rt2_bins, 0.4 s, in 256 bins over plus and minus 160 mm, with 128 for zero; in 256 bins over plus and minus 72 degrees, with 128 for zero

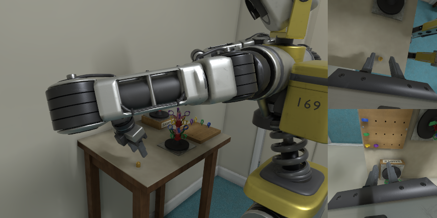R 503 -202 152, 16 5 -99, -32 95 0, 24. L 370 201 62, 2 -46 -89, -100 -5 0, 40. Base. Camera -187 648 454, 67 -67 -31, -70 -72 5

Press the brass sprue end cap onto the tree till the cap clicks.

0 128 128 128 128 128 128 199 129 130 101 128 128 128 162 128 128 128
